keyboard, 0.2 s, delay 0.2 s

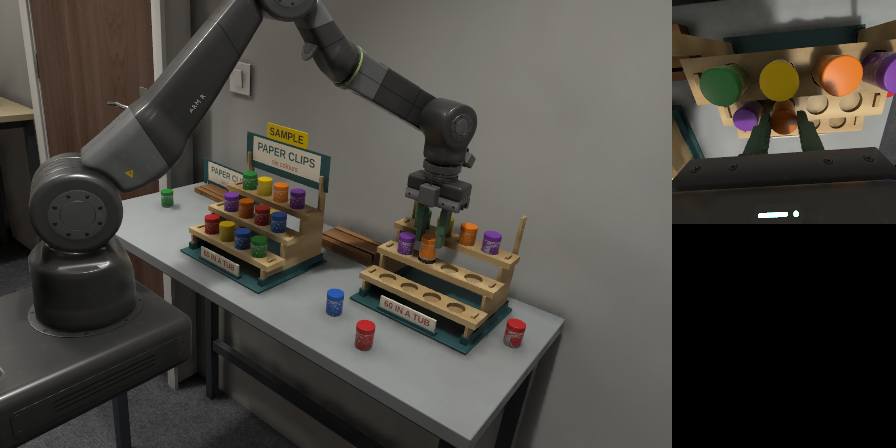R 217 395 922, 0 100 0, 78 0 -63, 32. Base. Camera 1358, 3 38 92, 100 -9 0

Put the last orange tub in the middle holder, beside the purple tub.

> f5 x3
